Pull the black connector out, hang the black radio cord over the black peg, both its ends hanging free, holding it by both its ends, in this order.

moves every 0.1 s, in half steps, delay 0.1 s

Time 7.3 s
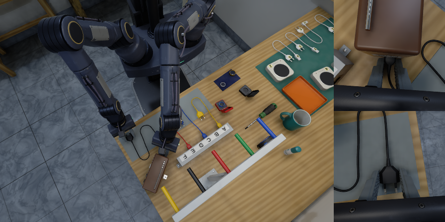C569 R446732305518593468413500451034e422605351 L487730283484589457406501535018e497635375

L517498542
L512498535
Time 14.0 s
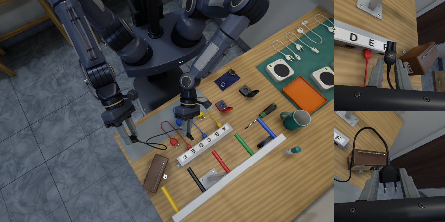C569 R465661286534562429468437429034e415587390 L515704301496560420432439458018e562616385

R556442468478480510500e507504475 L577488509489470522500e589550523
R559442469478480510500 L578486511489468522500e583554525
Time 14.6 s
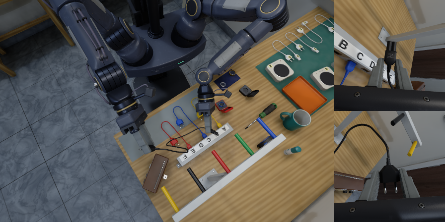C569 R483643276544549425489420441034e418588383 L539701304511550414465421449018e588632393

R543458477483484507500 L560490509491476516500e551566531
R530468484486490505500 L542492507494482512500e532546521
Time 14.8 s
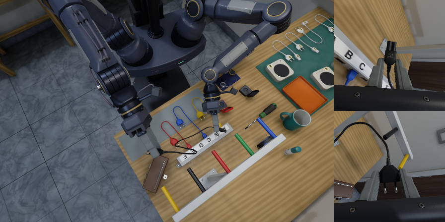C569 R489638272548546425497415447034e419589379 L547700305517548414477417449018e596640397

R514482492492494503500 L521496505e514524510
R503490498497498500500 L507498503498496501500
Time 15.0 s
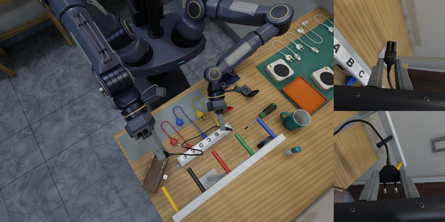C569 R492634270550543425501413451034e420590377 L552699306521547414484415449018e600645399

R498498501
hold
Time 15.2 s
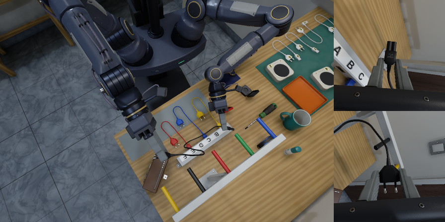C569 R492633269550542425502412452034e420590377 L553699306522547414486415450018e600646400

hold
hold
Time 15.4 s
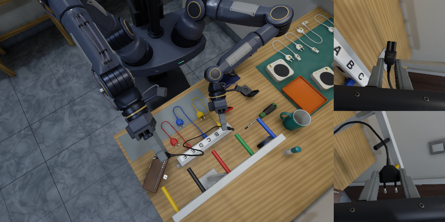C569 R493633269551542425501412452034e420590377 L553699306522547414486415450018e600646400

hold
L497498502
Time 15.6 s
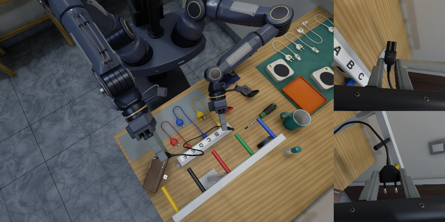C569 R493634269551542425501412452034e420590377 L553699306522547414486415450018e600646400

hold
hold
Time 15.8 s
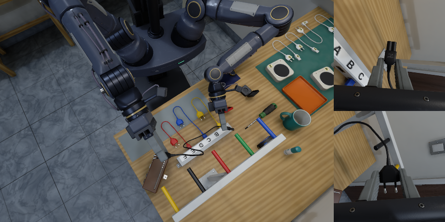C569 R493634269551542425501412452034e420590377 L553699306522547414486415450018e600646400

hold
R512502479504502495500 L510502483499498506500e508524501
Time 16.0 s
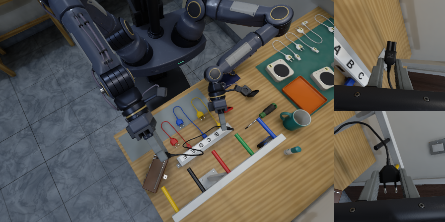C569 R493634269551542425501412452034e420590377 L553699306522547414486415450018e600646399

R527506454508506487500 L519504465500496510500e510550498
R536518436513510481500 L525508448500492514500e509570491
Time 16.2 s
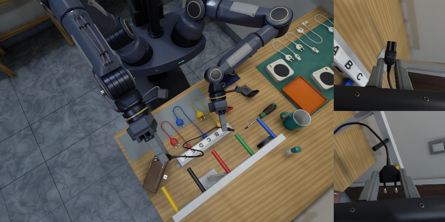C569 R494634267551542425499413450034e420590375 L554699304522547415488414450018e600648399

R535530439514512478500 L521506449499490516500e501578484
R523556457512512479500 L509506457499492516500e495566482
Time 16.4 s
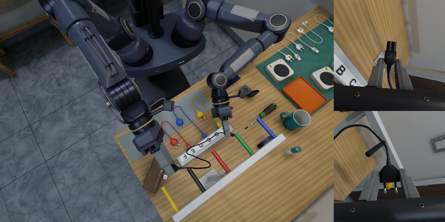C569 R498636259551543425490417446034e424593368 L556700298521549416495414449018e601655399

R510576483510510483500 L495504469499494513500e493550483
R500588497510510486500e515502480 L484502477498494511500e485548479
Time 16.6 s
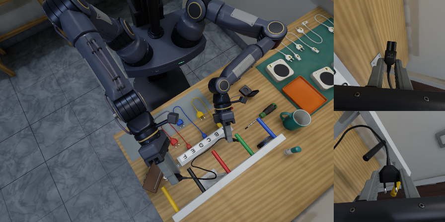C569 R501643255551542425482420443034e428595363 L557701293521550416501414449018e601662397

R498590501510508486500e518518470 L480502478498494511500e480552475
R498598501512508486500e512532465 L476506473500494510500e475558471
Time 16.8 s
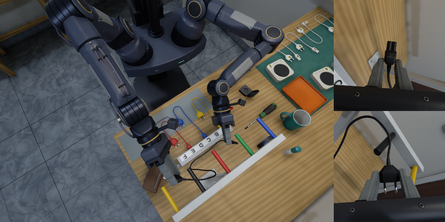C569 R501652255551542425476423441034e430595360 L555701291521551416506414449018e600666395

R500590500514506485500e503534459 L472506471500494510500e467558467
R502586499521504485500 L462506463497494510500e455564460
